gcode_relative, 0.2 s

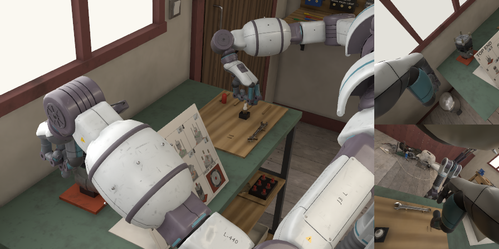R 457 -443 151, -5 4 -100, -84 53 7, 13, tips 24 35 133, 26 81 135, 9 54 93. L 678 474 401, 0 0 -100, -87 50 0, 0, tips 29 -55 100, 26 -61 154, 8 -55 93. Base. Camera 178 1207 1038, 25 -82 -51, -95 -31 3

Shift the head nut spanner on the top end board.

T1 G91 G1 X-26.1 Y-14.0 Z-23.2 A0.1 B0.4 C7.8 S12.9
